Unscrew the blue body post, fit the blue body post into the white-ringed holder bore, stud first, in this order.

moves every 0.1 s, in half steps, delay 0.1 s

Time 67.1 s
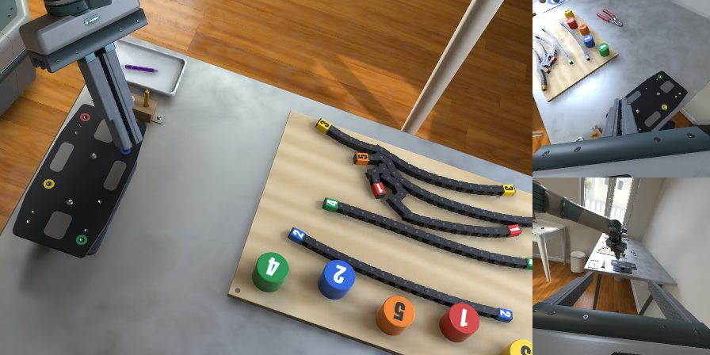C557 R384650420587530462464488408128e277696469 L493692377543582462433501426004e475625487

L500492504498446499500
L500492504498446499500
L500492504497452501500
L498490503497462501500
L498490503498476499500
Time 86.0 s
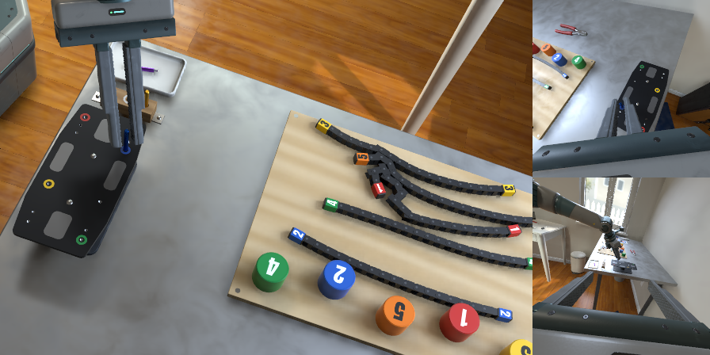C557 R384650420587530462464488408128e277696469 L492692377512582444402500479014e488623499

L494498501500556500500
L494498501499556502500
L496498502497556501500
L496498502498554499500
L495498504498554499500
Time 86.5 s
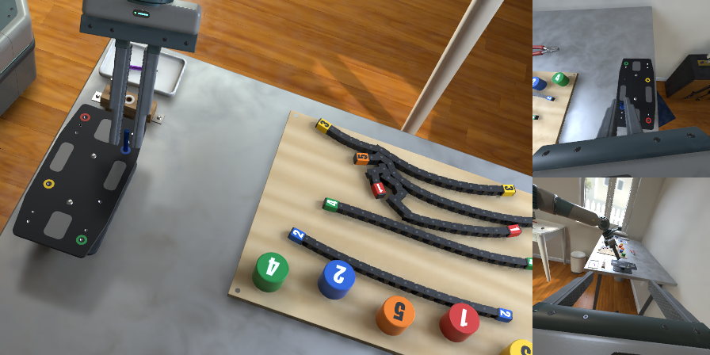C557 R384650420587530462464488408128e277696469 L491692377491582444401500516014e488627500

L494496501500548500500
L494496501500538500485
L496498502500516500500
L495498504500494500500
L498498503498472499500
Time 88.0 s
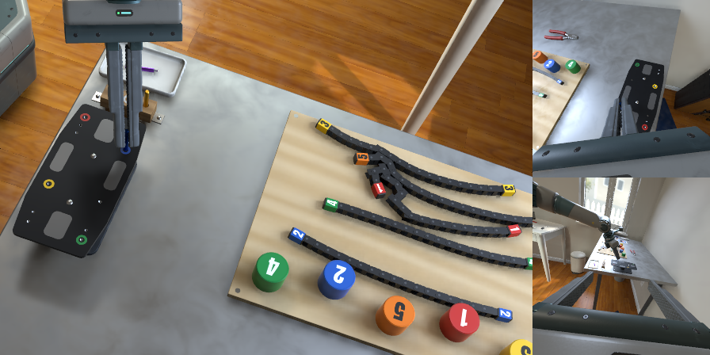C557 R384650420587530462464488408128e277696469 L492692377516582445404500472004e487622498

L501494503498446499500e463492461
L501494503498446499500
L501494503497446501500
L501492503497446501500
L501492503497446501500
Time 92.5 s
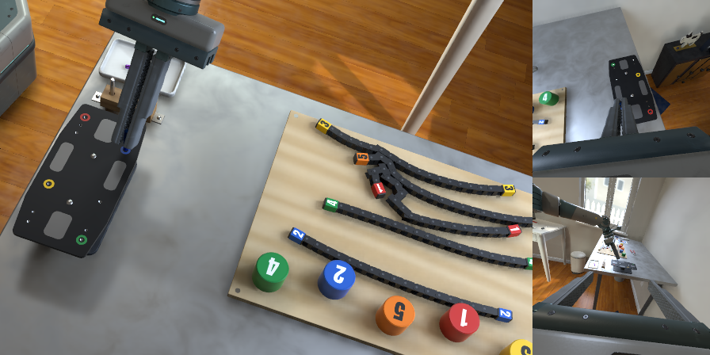C557 R384650420587530462464488408128e277696469 L491692377483582445404500530004e486627498

L502496501499448502500
L502496501499448502500
L501496503499446502500
L501496503499446502500
L501496503499446502500
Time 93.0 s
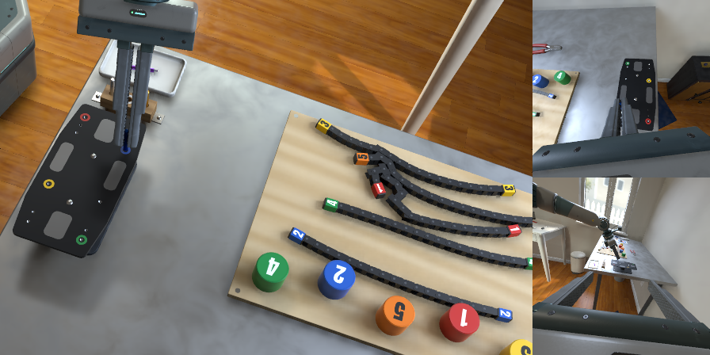C557 R384650420587530462464488408128e277696469 L492692377506582443400500490004e489622500

L501496503499446502500
L501496503500446500500
L501496503500446500500
L501496503500446500500
L501494503497446501500
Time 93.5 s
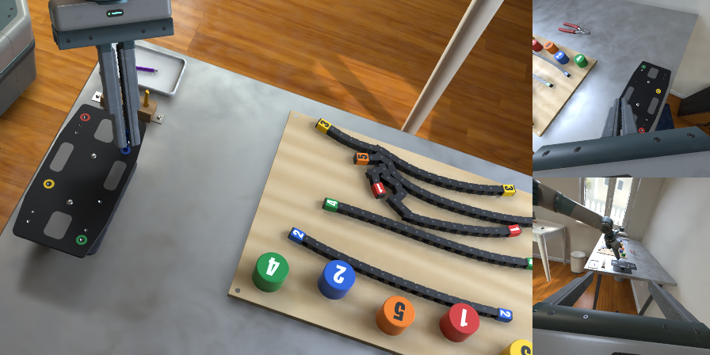C557 R384650420587530462464488408128e277696469 L492692377524582448409501458004e485620495

L501494503497446501500
L501494503497446501500
L501494503500446500500
L501492503500446500500
L500492504498446499500
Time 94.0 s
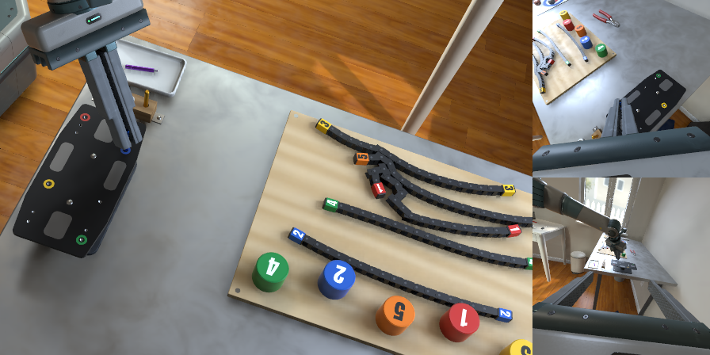C557 R384650420587530462464488408128e277696469 L492692377541582461430500428004e475621486

L500492504498446499500
L500490504498446499500
L500490504498452499500
L500490504498462499500
L498490503497476498500
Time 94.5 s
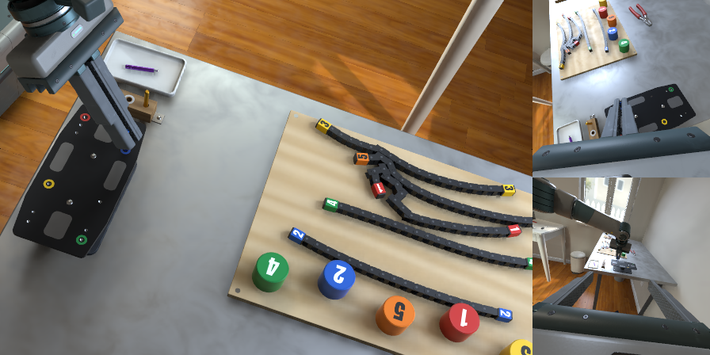C557 R384650420587530462464488408128e277696469 L493692378552583478460501408004e460622476

hold
hold
hold
L499490502
hold
hold
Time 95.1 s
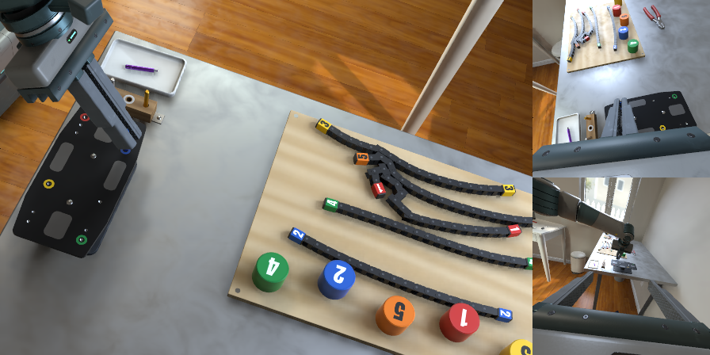C557 R384650420587530462464488408128e277696469 L493692378554582482468501405004e457622475

L499490502498510499510
L499490502498520499500
L498498503500534500500
L499504502500544500500e567490540
L499502502500550500500
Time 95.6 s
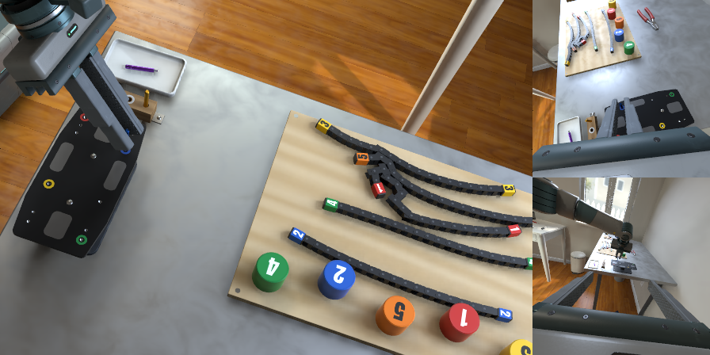C557 R383650420587530462464488408128e277696469 L493691378551582474454500411014e465621479

L497500501499554502500
L496500502501554503500
L496500502501556503500
L496500502500556500500
L496498502500556500500
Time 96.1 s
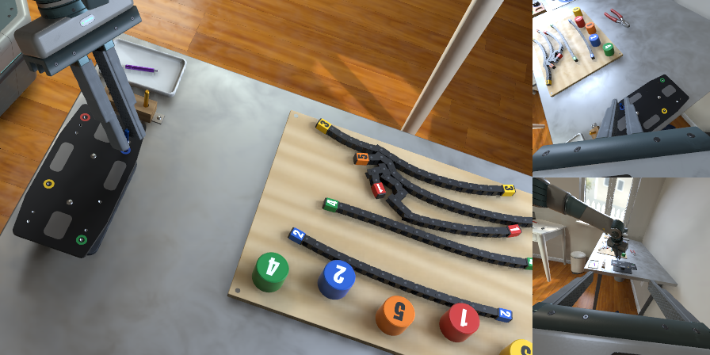C557 R384650420587530462464488408128e277696469 L492691377540582459428500431014e478619489

L496498502500554500500
L496498502499554502500
L497498501499554502500
L496498500499554502500
L497498501500554500500
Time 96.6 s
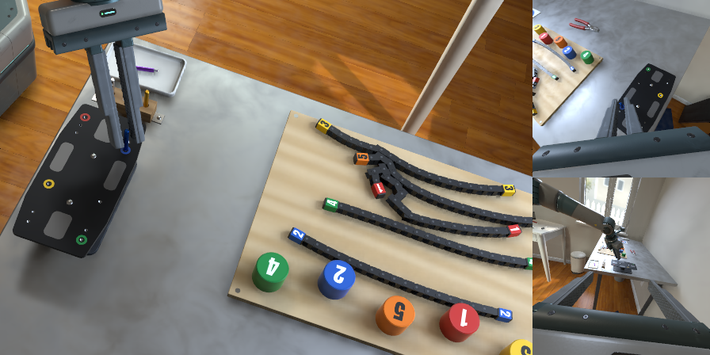C557 R384650420587530462464488408128e277696469 L492692377520582447406500465014e486620497

L494496501500554500500
L496498502500556500500
L496498502500556500500
L496498502499556502500
L496496502499554502500
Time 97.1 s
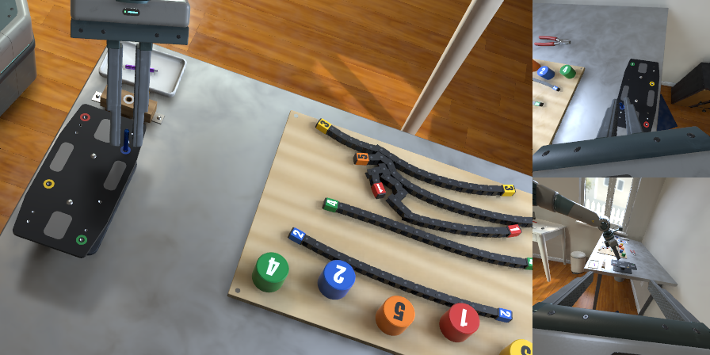C557 R384650420587530462464488408128e277696469 L492692377499582443400500501014e489623500

L494498501497554501500
L493498503498554499500
L493498503498548499500
L493498503500538500485
L496498502500516500500
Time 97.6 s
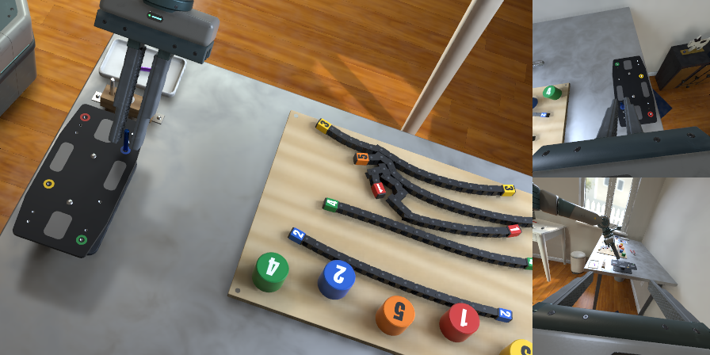C557 R384650420587530462464488408128e277696469 L491692377481582446405500532013e484627496

L499496502500494500500
L499496502498474499500
L501496503498458499500
L502496501498450499500
L502496501500448500500
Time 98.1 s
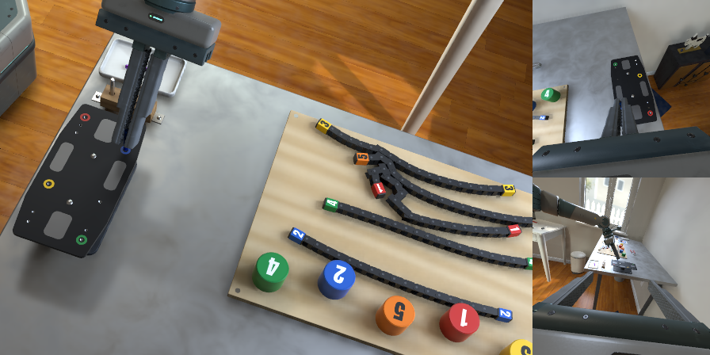C557 R384650420587530462464488408128e277696469 L491692377489582444402500519004e488625499

L502496501500448500500
L502496501500446500500
L501496503499446502500
L501496503499446502500
L501496503499446502500
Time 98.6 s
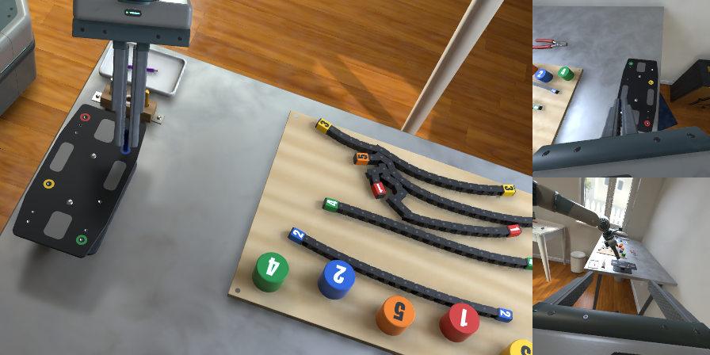C557 R384650420587530462464488408128e277696469 L492692377510582444401500483004e488621499

L501496503499446502500
L501496503498446499500
L501496503498446499500
L501494503500446500500
L501494503499446502500
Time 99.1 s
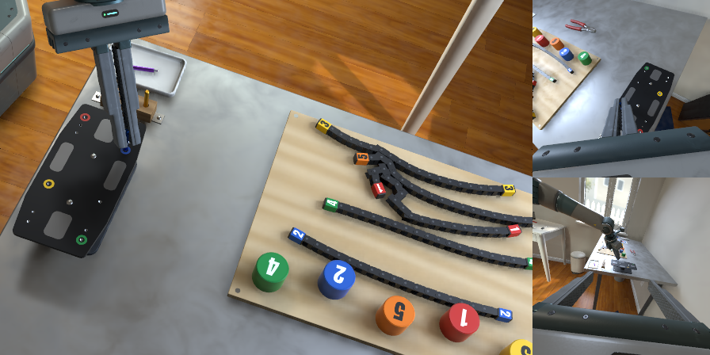C557 R384650420587530462464488408128e277696469 L492692377530582451414501449004e483619493

L501494503499446502500
L501494503497446501500
L501492503498446499500
L500492504498446499500
L500492504498446499500
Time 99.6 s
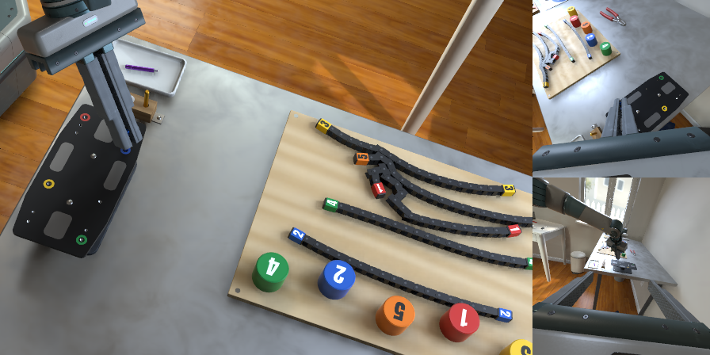C557 R384650420587530462464488408128e277696469 L492692377544582464436501423004e472619484

L500490504498446499500
L500490504498452499500
L500490504498462499500
L500490504497476498500
hold
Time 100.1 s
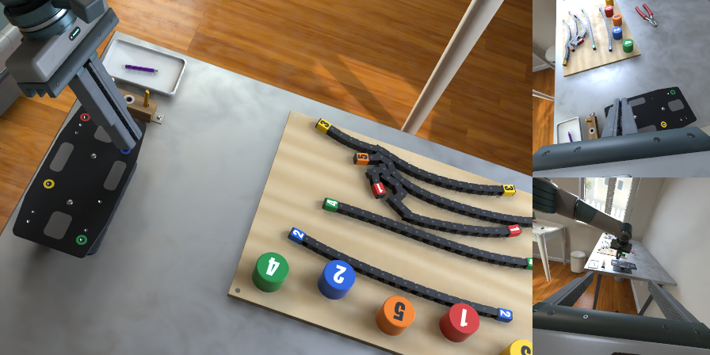C557 R384650419587530462464488408128e277696469 L493692378553582481465501406004e458621475

hold
hold
hold
L499490502498508499510
L499490502498520499500
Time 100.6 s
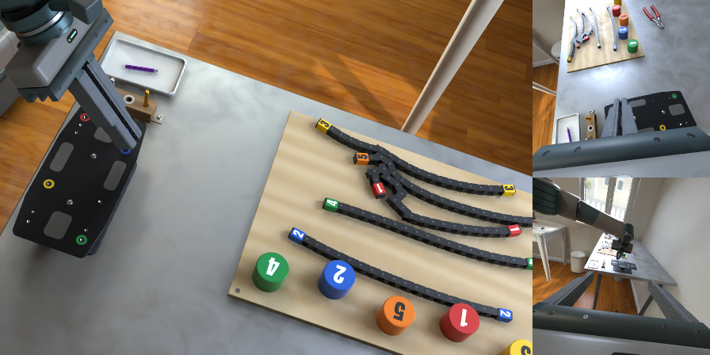C557 R384650420587530462464488408128e277696469 L493691378554582481467500406014e458621475

L496498502500534500500
L498504503502544501500
L499504502502550501500
L499502502500554500500e568490545
L497500501500554500500
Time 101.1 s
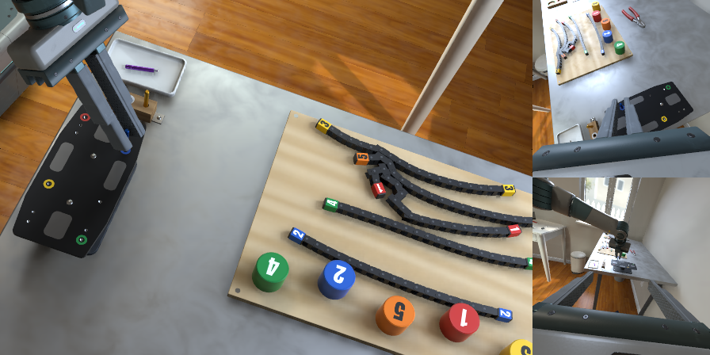C557 R384650420587530462464488408128e277696469 L493691377547582467442500418014e471619483

L496498502499554502500
L494498501499554502500
L496498502499556502500
L497498501500556500500
L497498501500556500500
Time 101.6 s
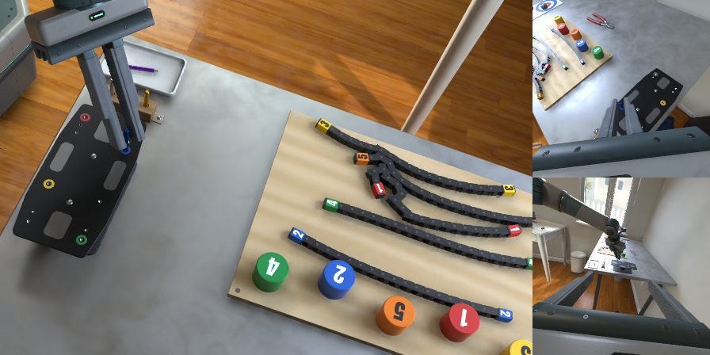C557 R384650420587530462464488408128e277696469 L492692377532582452416500445014e482618493

L496498500500554500500
L494498501499554502500
L496498502499554502500
L496498502499554502500
L496498502500554500500
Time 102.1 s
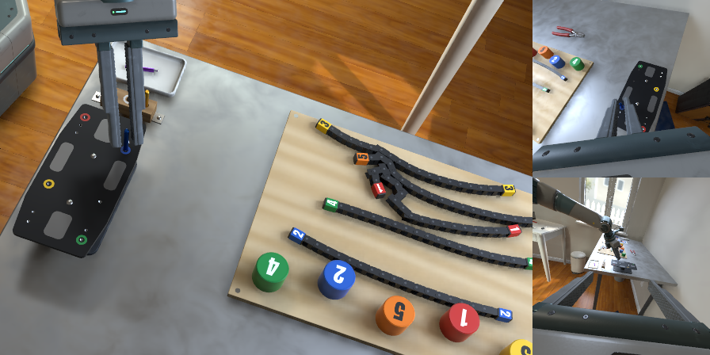C557 R384650420587530462464488408128e277696469 L492692377512582444402500479014e488620499

L494498501500556500500
L496498502500556500500
L496498502500556500500
L496496502500554500500
L493498503500554500500
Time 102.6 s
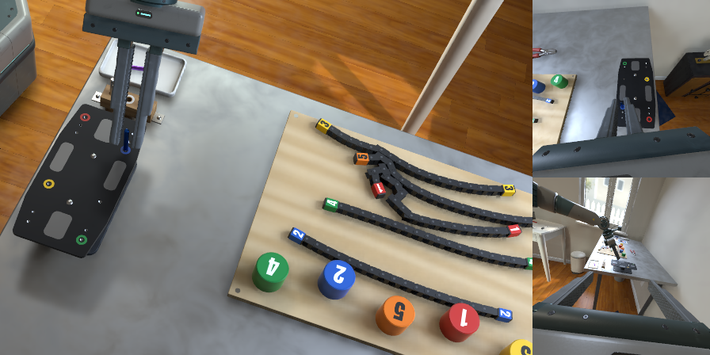C557 R384650420587530462464488408128e277696469 L491692377491582444401500516014e488624499

L493498503498548499500
L494498501498538499485
L496498502498516499500
L499498502500494500500
L501498503500472500500
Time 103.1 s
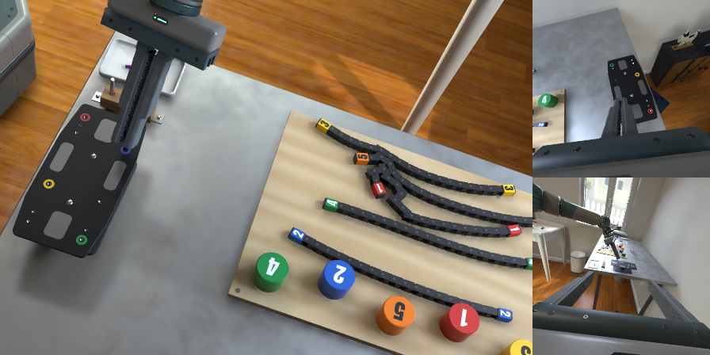C557 R384650420587530462464488408128e277696469 L491692377479582447407500536004e484626496

L501498503500458500500
L501498503498450499500
L501498503500448500500
L501496503499448502500
L501496503499446502500
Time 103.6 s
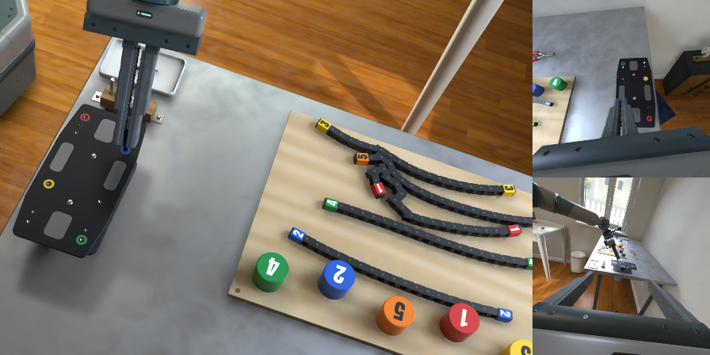C557 R384650420587530462464488408128e277696469 L491692377499582443400500502004e489622500

L501496503499446502500
L501496503499446502500
L501496503499446502500
L501496503500446500500
L501496503500446500500
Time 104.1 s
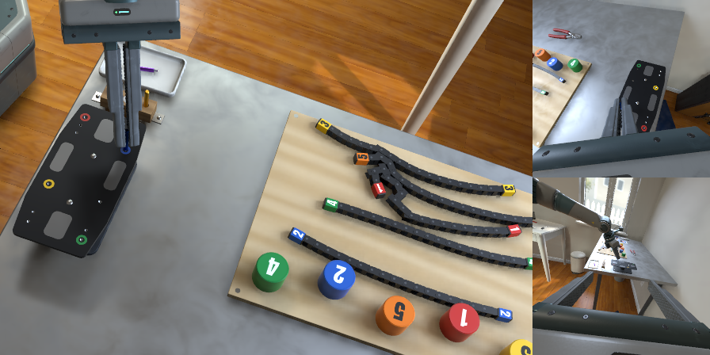C557 R384650420587530462464488408128e277696469 L492692377520582446406501465004e487619497

L501496503500446500500
L501496503499446502500
L501494503499446502500
L501494503499446502500
L500494504498446499500
